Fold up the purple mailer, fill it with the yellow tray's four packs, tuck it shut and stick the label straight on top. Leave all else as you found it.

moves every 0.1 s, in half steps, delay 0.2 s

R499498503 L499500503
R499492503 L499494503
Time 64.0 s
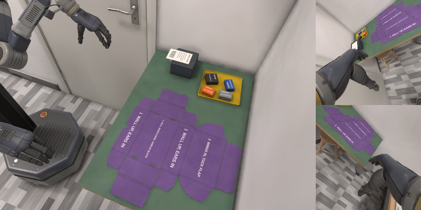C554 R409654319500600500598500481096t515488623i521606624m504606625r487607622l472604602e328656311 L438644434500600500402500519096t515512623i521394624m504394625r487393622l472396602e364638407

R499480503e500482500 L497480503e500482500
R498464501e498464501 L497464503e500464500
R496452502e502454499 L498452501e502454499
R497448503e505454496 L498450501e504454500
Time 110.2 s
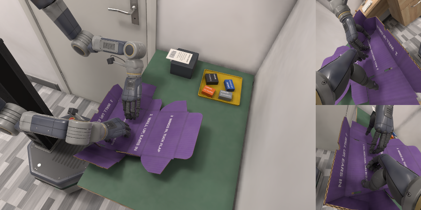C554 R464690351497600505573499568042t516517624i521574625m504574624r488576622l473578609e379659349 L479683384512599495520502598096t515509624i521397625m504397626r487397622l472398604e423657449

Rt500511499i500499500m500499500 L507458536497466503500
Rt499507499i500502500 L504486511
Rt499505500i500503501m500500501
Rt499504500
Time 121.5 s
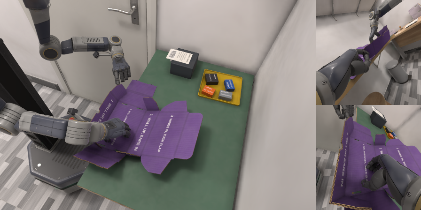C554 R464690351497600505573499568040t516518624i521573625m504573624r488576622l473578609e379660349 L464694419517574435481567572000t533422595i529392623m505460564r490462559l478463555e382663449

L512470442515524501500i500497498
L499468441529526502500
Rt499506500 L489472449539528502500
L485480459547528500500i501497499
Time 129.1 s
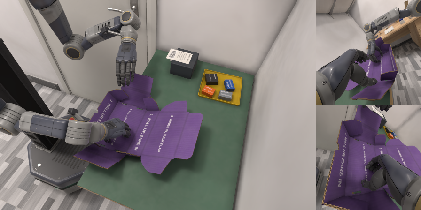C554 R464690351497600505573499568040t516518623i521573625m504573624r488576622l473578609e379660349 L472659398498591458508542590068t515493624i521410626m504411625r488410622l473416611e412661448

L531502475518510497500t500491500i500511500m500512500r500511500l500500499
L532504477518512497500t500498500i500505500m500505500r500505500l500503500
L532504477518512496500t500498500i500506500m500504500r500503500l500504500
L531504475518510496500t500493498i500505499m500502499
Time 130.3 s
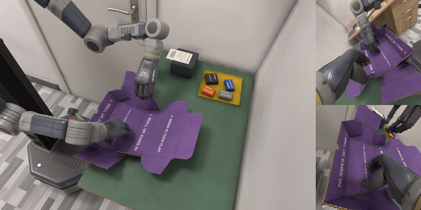C554 R464690351497600505573499568040t516518624i521573625m505573624r488576622l473578609e379660349 L492662385500600499534501594035t515478624i521428625m504428626r488427621l473426609e442642440

L503550507
L501540504
L500536500
L501534497
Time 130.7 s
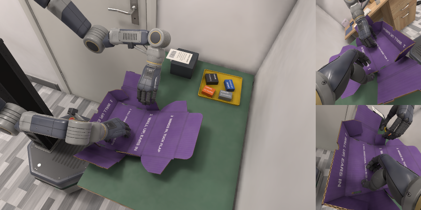C554 R464690351497600505573499568040t516517624i521573625m505573624r488576622l473578609e379660349 L493672386500600500534500594035t515478624i521428625m504428625r488427621l473426609e441643440

L501534497
L500528500
hold
hold
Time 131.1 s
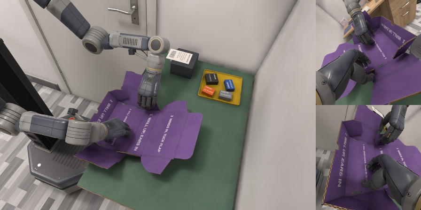C554 R464690351497600505573499568040t516518624i521573625m505573624r488576622l473578609e379660349 L493679386500600500534500594035t515478624i521428625m504428625r488427621l473426609e440645441

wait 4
L500500500
hold
hold
hold
L499500492t500496500i500505500m500505500r500505500l500504500
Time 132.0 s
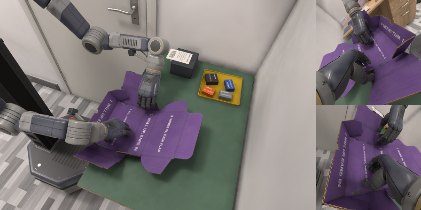C554 R464690351497600505573499568040t516518624i521573625m505573624r488576622l473578609e379660349 L493680386500600500534500594035t515478624i521428625m504428625r488427621l473426609e439646441

L497500486
L496500489t500496500i500505500m500505500r500505500l500504500
Lt500497500i500505500m500505500r500505500l500505500
Lt500497500i500505500m500505500r500505500l500505500
Lt500497500i500506500m500505500r500505500l500505500
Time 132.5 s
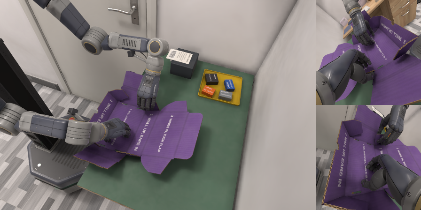C554 R464690351497600505573499568040t516518624i521573625m505573624r488576622l473578609e379660349 L492680385500600500534500594026t515474624i521433625m504433625r488432621l473430609e439645440

Lt500496500i500506500m500505500r500505500l500505500
Lt500496500i500506500m500505500r500505500l500505500
Lt500496500i500506500m500506500r500505500l500505500
Lt500496500i500506500m500506500r500505500l500506500
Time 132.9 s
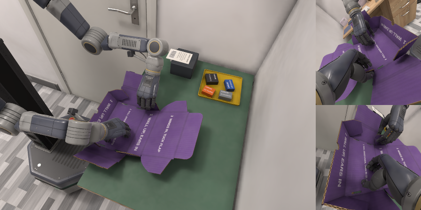C554 R464690351497600505573499568040t516518624i521573625m505573624r488576622l473578609e379660349 L492680385500600500534500594016t515471624i521440626m504439626r488438622l472436609e439646440

Lt500496500i500506500m500506500r500505500l500506500
Lt500495500m500505499r500505500l500506500
Lt500495500r500504500
Lt500499500i500503499m500501500r500505500l500504500
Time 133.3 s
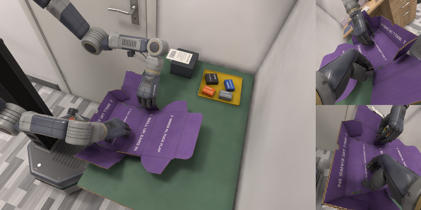C554 R464690351497600505573499568040t516518624i521573625m505573624r488576622l473578609e379660349 L492680385500600500534500594005t515466624i521447626m504446626r488445622l472443609e439646440

Lt501487495i499510496m501504498r500506500l501505500
Lt503474488i498515493m501507496r500504498
Lt504467483i498517491m501509495r501506497
Lt504468484i498516492m500507496r501506497l501502499
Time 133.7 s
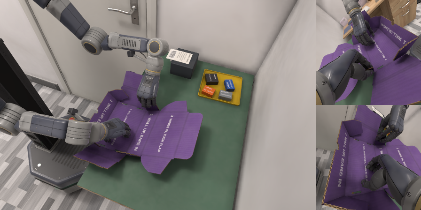C554 R464690351497600505573499568040t516518624i521573625m505573624r488576622l473578609e379660349 L492680385500600500534500594000t515465625i521451625m504449625r488449623l472449610e439646440

Li498517492m500508496r501505497
Lr501506497
Li498518492
L496502501499498496500
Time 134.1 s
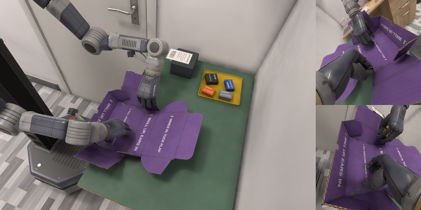C554 R464690350497600505573499568040t516518624i521573625m505573624r488576622l473578609e379660349 L492680384500600500535500594000t515463624i521451625m504450625r487450622l472450610e439645440

L484506504496498491500
L474512505497500486500
L471518507499500485500
L470522505500498483500
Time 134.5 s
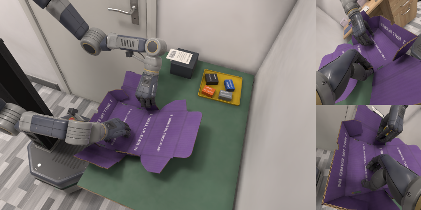C554 R464690350497600505573499568040t516518624i521573625m505573624r488576622l473578609e379660349 L491680385504600498534500594000t515463624i521452625m504450625r487450622l472451609e436648441

L472526504502500482500t505468484m501506497r501504498l499501499
L475528503503500484500
L478530500502500489500
L482530498503500490500
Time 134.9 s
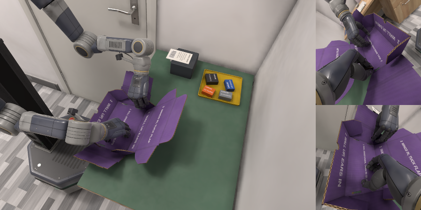C554 R464690350497600505573499568040t516518623i521573625m505573624r488576622l473578609e379660349 L486683385518598497534496594000t514463624i521451625m504451624r487451621l473452609e426655444

L486528497501500491500
L488526496502500493500t505469485i498519491m500505498r500501500l501500500
L491526499501500497500
L495524498502500499500
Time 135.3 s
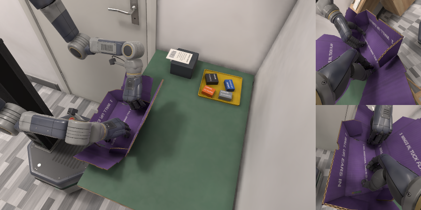C554 R464690351497600505573499568040t516518623i521573625m504573624r488576622l473578609e379660349 L483687385528596497533493594000t515463624i521450625m504451624r488453620l472452608e419658446

L497520497
L497518499
Lr501502499
hold
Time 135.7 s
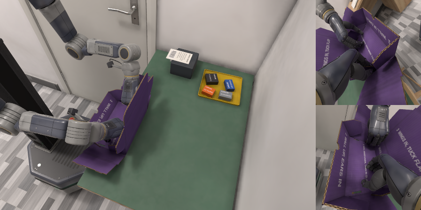C554 R464690351497600505573499568040t516518623i521573625m504573624r488576622l473578609e379660349 L482689385532595498533491594000t516462624i521450626m504452624r488453620l473452608e416659447

hold
R496508500t499504500
R496482500t499502501i500502500m500502501r500501500l500501500 Lt503469485m500503499r500501500
R492446495t499497501i500504501m500503501r500502500l500502500
R484416487t500495500i500505500m500503500l500503500 L498514501
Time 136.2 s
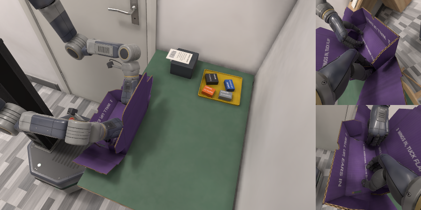C554 R463690350497600505573499568038t516520624i521573625m504574624r488576622l473578609e379660349 L482689385532595498533491594000t516462624i521450626m504452624r488453620l473452608e416659447

R477406479502502499500t500496500i500503500l500502500
R474406471506506500500t500498500m500501500
R466420455519518499500
R460442438532532499500
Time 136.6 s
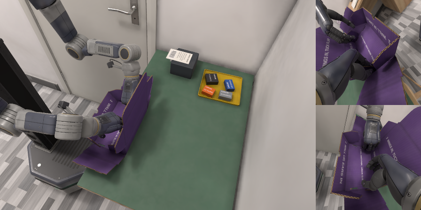C554 R460674348497600506573498568046t515516624i521577625m504577625r488578622l472580609e381658347 L482689385531595498533491594000t516462624i521450626m504451624r488453621l473452608e416659447

R457468431540542500500
R459486430544548498500 Lt502469485m501503499r500502499
R459494432546550498500
R459496432546550498500
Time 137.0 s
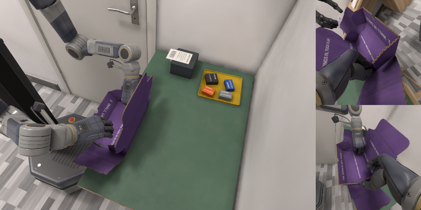C554 R452661336502596528586484548047t515516624i521578625m504577625r488578622l472580609e380659345 L482689385531595498533491594000t516462624i521450626m504451624r488453620l473452608e416659447

R459496432544548498500
R460496434544548498500
R459498436546550498500
R460498440542546499500
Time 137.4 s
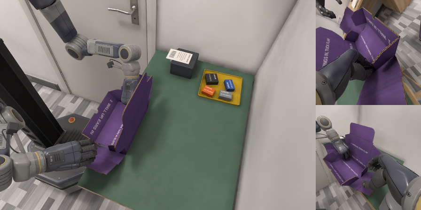C554 R444659322520581555596473505047t515516624i521578625m504577625r488578622l472580609e373661347 L482689385531595498533491594000t516462624i521450626m504451624r488454620l473452608e416659447

R475500462525528499500
hold
hold
hold
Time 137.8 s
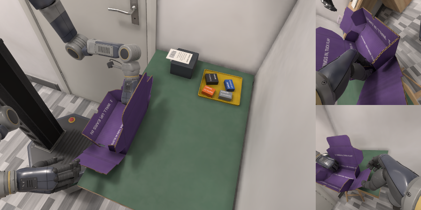C554 R437657311541563567591475467047t515516624i521578625m504577625r488578622l472580609e367663349 L482689385531595498533491594000t516462624i521450626m504451624r488454620l473452608e416659447

R501500502500500500500
hold
Rt500483500i500496500m500490501r500498500l500486500
Rt500480500m500485496l499484500
Rm500483494l500484499
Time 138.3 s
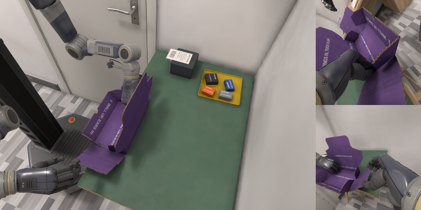C554 R437658311541562567591476467047t515516624i521578625m504577625r488578622l472580609e367663349 L482689385531595498533491594000t516462624i521450626m504451624r488454620l473452608e416659447

Rt500493500m501484493l503485497
Rm501485492l504486496 Lt501469485m500502499r501503499
Rm500486491l505487495
Rm500487490l505488494
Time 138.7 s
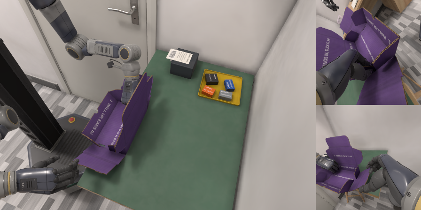C554 R437658311541562567591476467055t515496624i521574625m505558620r488576622l473560608e367663349 L482689385531595498533491594000t516462624i521450626m504451624r488454620l473452608e416659447

Rm501488489l505488493
Rm501489488l504489492
Rm500490488l504490491
Rm500491487l504490490
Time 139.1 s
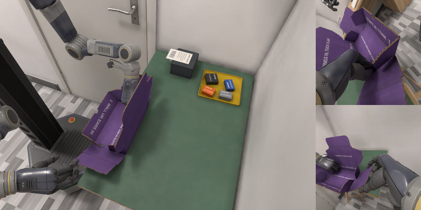C554 R437658311541562567591476467046t515495625i521574625m505540607r488576622l479542601e367663349 L482689385531595498533491594000t516463624i521450626m504451624r489454621l473452608e416659447

Rm500494488l503493491
Rm500497491l502495493
Rm500500493l501498494
Rm500501494l500499495
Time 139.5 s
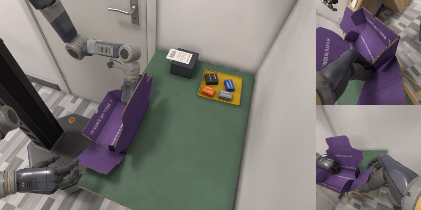C554 R437658311541562567591476467040t515495625i521574625m506528590r488576622l484530589e367663349 L482689385531595498533491594000t516463624i521450626m504451624r489454621l473452608e416659447

R498498501m500501494l500500496
Rm500502495l500500496
Rm500502495l500500495
Rm500502495l500500495
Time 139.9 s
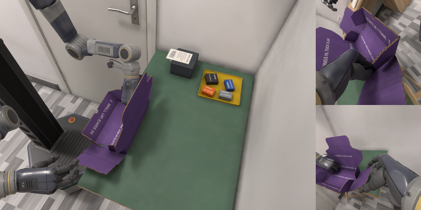C554 R437657311541562567591476467040t515495625i521574625m506528581r488576622l485527581e367663349 L482689385531595498533491594000t516463624i521450626m504451624r489454621l473452608e416659447

Rm500502495l500500495
R496508500501498497500m500503496l499500496 Lt500470485m500501500r500503498
R479542491502494478500m500503496l499501496
R463578482504492458500m500503496l499501496
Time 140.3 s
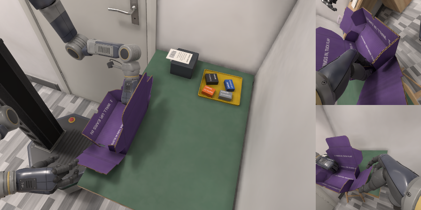C554 R437657311541562567591476467042t515495625i521574625m506531574r488576622l485527575e367663349 L482689385531595498533491594000t516463624i521450626m504451624r489454621l473452608e416659447

R463594488507494457500m500503496l500501496
R475588503510494471500m500503496l500501496
R502564527511496502500m500503496l499501496
R525540548511498530500m500504497l499502496
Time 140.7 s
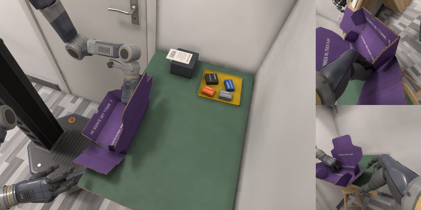C554 R431671308551549571584456470044t515495625i521574625m506535569r488576622l484528569e363663351 L482689385531595498533491594000t516463624i521450626m504451625r488454620l473452608e416659447

R531520559508502538500m500503498l499502496
R526504559500508530500l499502496
R519492557487516511500l499502496
R513482557473526497500l499502497
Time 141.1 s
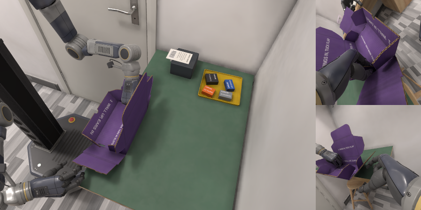C554 R434681317544549575590469468046t515495625i521574625m506540564r488576622l483531564e358664355 L482689385531595498533491594000t516462624i521450626m504451625r488454620l473452608e416659447

R510480560469534490500l499502497e356470533
R508482561470538488500l499503497
R507484559475536484500i501500501l499503497
R511484553480532482500l499503497
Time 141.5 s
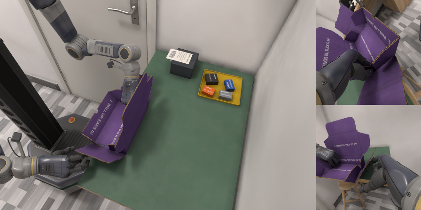C554 R438679329555561558584466457047t515495625i521574625m506540564r488576622l481533559e333660362 L482689385531595498533491594000t516462624i521450626m504451625r488454620l473452608e416659447

R518486532485516484500i501500500l499502498
R523486511488498485500i501500499
R527488503491488486500
R525488504491484488500i500501499
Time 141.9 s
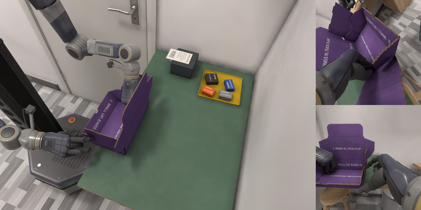C554 R441676339571561535568449448046t515495625i521574626m506540564r488576622l480537555e318653367 L482689385531595498533491594000t516462624i521450626m504451625r488454620l473452608e416659447

R523490504495480493500t501501499i499501499
R524494508499478498500t502504500i499502500
R525500510504478509500t503507500i499503502
R526504512508478516500t502506500i500502502
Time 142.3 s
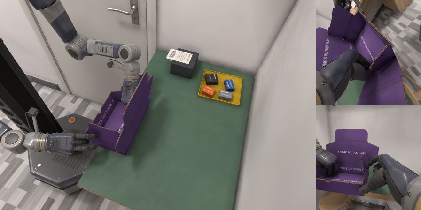C554 R446673340572557539569441459047t515494624i521573624m506540564r488576622l479537555e324657365 L482689385531595498533491594000t516462624i521450626m504451625r488454620l473452608e416659447

R522510509509482518500t501502500i501500502
R517514506504488518500
R513516506497496520500 Lt499470486i498519491m500502499r501504498
R511516507489502523500
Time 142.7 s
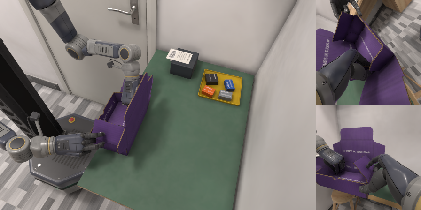C554 R451673341561560552579449467045t517498624i520575626m506540564r488576622l479537555e333661360 L482689385531595498532491594000t516462624i521450626m504451625r488455620l473452608e416659447

R509514507484508525500t497498501i500499499
R507516508480512527500t495497501i499502499r499500500
R507518508478512527500t494498500i499503498
R507522508478510527500t498500500i498502498r498499501
